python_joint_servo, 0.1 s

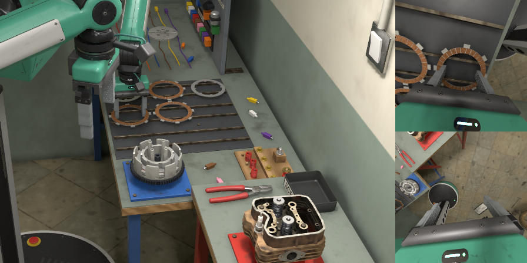R joints 156 82 -132 123 -70 105 -139, 394 -423 502, 0 0 -100, 0 -100 0, 110. L joints 48 70 -114 130 -151 58 17, 234 315 19, 0 0 -100, -91 -41 0, 73. Torso joints 770. Base. Camera 728 -1354 1138, -14 82 -56, 98 20 5
right.servo_j([2.722, 1.423, -2.300, 2.155, -1.217, 1.835, -2.421])
right.gripper.move(0.110)
left.servo_j([0.842, 1.213, -1.994, 2.267, -2.628, 1.016, 0.299])
left.gripper.move(0.073)
torso.move(0.770)
base.move(0.000, 0.000, 0.000)

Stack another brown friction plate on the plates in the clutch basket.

left.servo_j([0.843, 1.213, -1.993, 2.265, -2.627, 1.015, 0.299])
left.gripper.move(0.076)
